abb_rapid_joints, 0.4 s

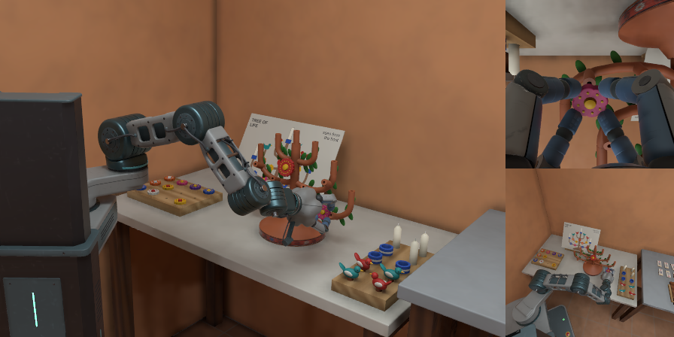R joints 57 69 66 79 -68 10 -101, 141 -675 138, 70 -59 -41, 68 35 65, 34, tips 0 -26 157, 27 0 157, 0 27 157, -26 0 157. Torso joints 573. Base. Camera -1284 -445 712, 95 -2 -30, -2 -100 2
MoveAbsJ [56.8,69.1,65.7,79.1,-67.7,10.3,-100.7], vmax, fine, tool0;
g_MoveTo 34.3;
Set_thumb [0.0,-26.2,157.1];
Set_index [26.9,0.0,157.2];
Set_middle [0.0,27.1,157.1];
Set_ring [-26.4,0.0,157.3];
Set_torso [573.4];
Set_base [0.0,0.0,0.0];

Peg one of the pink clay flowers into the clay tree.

MoveAbsJ [57.2,66.2,67.8,76.6,-66.6,8.4,-99.5], vmax, fine, tool0;
g_MoveTo 19.6;
Set_thumb [0.0,-15.1,152.9];
Set_index [8.8,1.0,149.1];
Set_middle [0.0,8.2,148.2];
Set_ring [-7.4,1.0,148.2];
